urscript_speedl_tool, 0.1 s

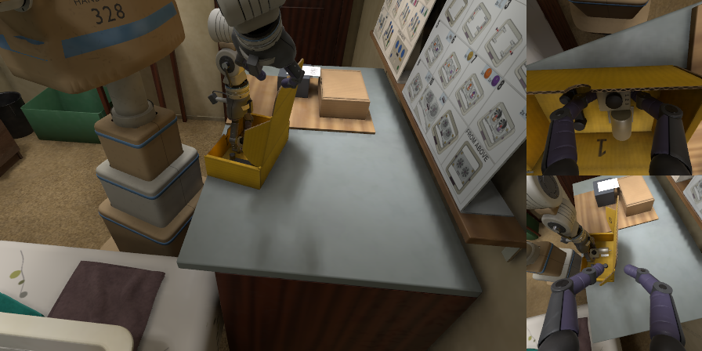R 19 237 520, 15 73 66, 93 13 -36, 29, tips 0 -23 146, 0 23 147. L -55 515 711, 5 100 -2, 36 0 93, 44, tips 0 30 146, 0 -31 146. Base. Camera 535, 0 67 74, 100 -1 0

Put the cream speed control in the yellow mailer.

speedl(in_tool([0.000, 0.002, 0.125, 0.00, 0.00, 0.00]), a=5) # right
rq_move(219) # right
set_thumb([0.000, 0.000, 0.000]) # right
set_index([0.000, 0.000, 0.000]) # right
speedl(in_tool([0.000, 0.000, 0.000, 0.00, 0.00, 0.00]), a=5) # left
rq_move(167) # left
set_thumb([0.000, 0.056, 0.010]) # left
set_index([0.000, -0.076, 0.011]) # left
set_base([0.000, 0.000, 0.00])
